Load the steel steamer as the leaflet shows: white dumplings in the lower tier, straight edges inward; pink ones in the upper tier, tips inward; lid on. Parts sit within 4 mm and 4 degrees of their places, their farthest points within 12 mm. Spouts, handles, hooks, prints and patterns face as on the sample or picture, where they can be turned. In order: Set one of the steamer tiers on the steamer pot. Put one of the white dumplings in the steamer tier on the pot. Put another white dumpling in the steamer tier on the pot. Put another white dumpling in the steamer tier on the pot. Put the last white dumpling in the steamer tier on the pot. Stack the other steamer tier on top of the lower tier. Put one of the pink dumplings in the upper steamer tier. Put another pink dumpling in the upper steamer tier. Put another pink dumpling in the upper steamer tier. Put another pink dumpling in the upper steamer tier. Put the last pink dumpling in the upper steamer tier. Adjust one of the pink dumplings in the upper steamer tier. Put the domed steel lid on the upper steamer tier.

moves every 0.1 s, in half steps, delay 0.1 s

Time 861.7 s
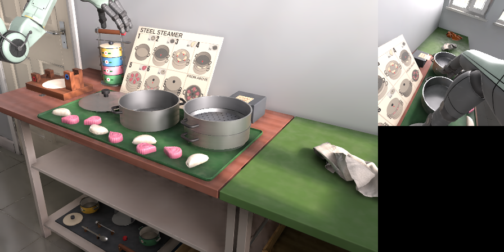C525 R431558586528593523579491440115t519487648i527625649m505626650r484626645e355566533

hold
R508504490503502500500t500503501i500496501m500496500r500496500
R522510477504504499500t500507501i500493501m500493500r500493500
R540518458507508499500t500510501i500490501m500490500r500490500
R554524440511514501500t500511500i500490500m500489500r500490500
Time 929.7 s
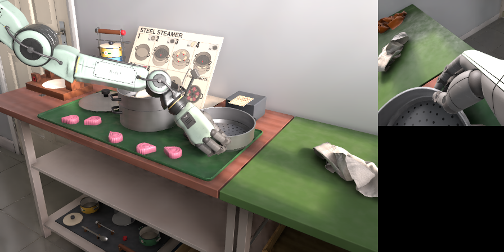C525 R526626490567564537526527407000t522547646i528565645m506567644r484561639e396555489

hold
hold
hold
R500482500
R501464499
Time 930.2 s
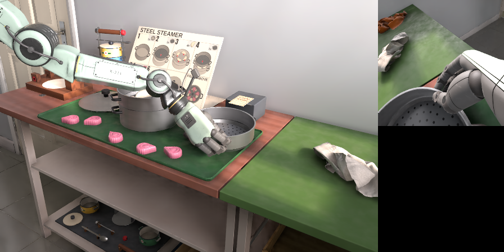C525 R526626490567564538526527407000t522547646i528565645m506567645r484561639e396554489

R507448496504500499500
R510440493r501496498
R510448493504500499500r501495497
R506464495
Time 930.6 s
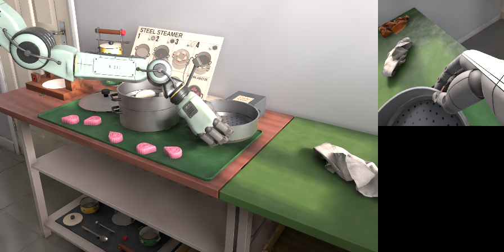C525 R527616489567564538526528407000t522547647i528564645m506568645r484561639e394557488

R503482497
hold
hold
R499498501504500499500
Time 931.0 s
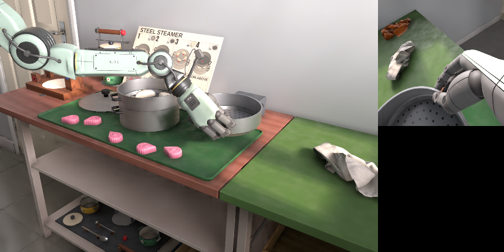C525 R528611489567564538526528408000t522547647i528564645m506567644r484561638e394557488

R499494501
R497480500
R493462504503502500500
R478444512
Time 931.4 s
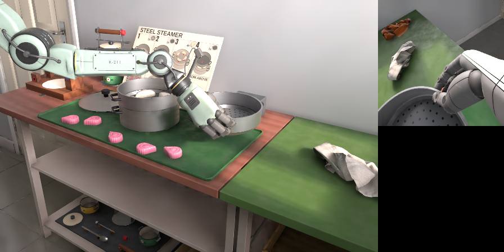C525 R528610489567563539526529408000t522547647i528564645m506568644r484561638e394557488

R464436519503504500500
R449438527503504500500
R437442535503504500500
R427450542503504500500
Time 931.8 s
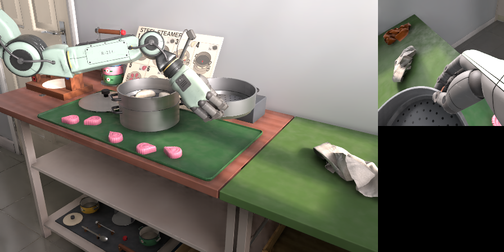C525 R523599492568563537523529407000t522547647i528564645m506567644r484561638e387563490

R422454542503504500500
R420456543503504500500
R419458544503504500500
R417468546503504500500
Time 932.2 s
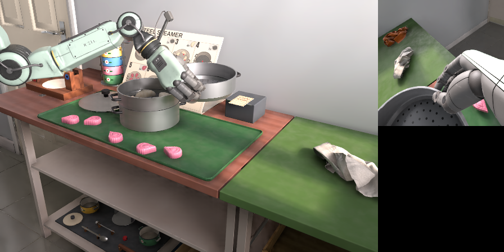C525 R506588500569564535520529406000t522547647i528564645m506567644r484560638e375570493

R414478548503504500500
R413490547501504501500
R413502547501504501500
R413516547503504500500
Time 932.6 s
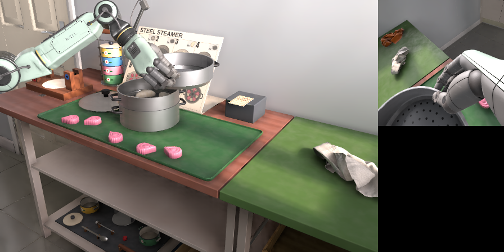C525 R485582511570564531516529406000t522547647i528564645m506567644r484560638e364576496

R414524545503506500500
R419526544
R424526542503504500500
R440522533
